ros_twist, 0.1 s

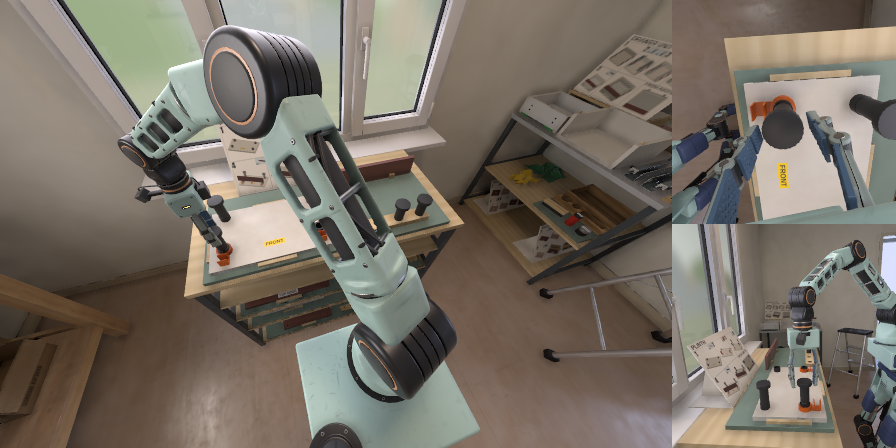R 471 343 144, 0 0 -100, 98 19 0, 64. Base. Head -17 52. Camera -8 112 675, 59 -18 -79, -30 -95 0

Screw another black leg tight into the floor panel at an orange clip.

twist: {linear: {x: 0.000, y: 0.000, z: 0.000}, angular: {x: -0.01, y: -0.01, z: 2.05}}
gripper: {position: 0.064}
cmd_vel: {linear: {x: 0.000, y: 0.000}, angular: {z: 0.00}}
head: {pan: 0.00, tilt: 0.00}
